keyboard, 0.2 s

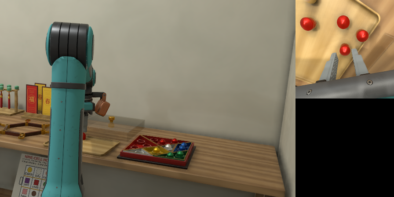R -254 413 1449, 0 100 0, -42 0 91, 31. Camera 468, 1 18 98, 100 -7 0

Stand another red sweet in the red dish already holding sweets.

> f11 s1
